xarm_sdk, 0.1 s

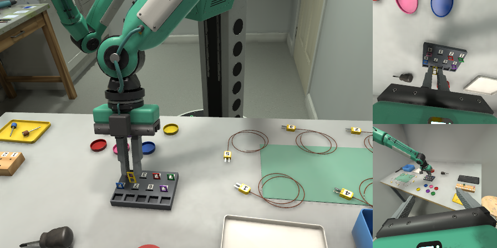R 533 -47 308, 35 86 -37, 93 -37 2, 110. L 667 452 67, 29 22 -93, -61 79 0, 13. Camera 842 835 459, -52 -61 -60, -72 69 -8
right.set_servo_cartesian([533.2, -47.0, 308.2, 176.3, -68.2, 71.8])
right.set_gripper_position(850)
left.set_servo_cartesian([667.0, 451.8, 66.6, 179.9, 21.3, -142.5])
left.set_gripper_position(102)

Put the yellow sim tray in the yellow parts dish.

right.set_servo_cartesian([533.5, -47.1, 308.0, 176.2, -68.3, 71.8])
left.set_servo_cartesian([667.1, 451.9, 70.8, 179.9, 21.4, -142.5])
left.set_gripper_position(71)
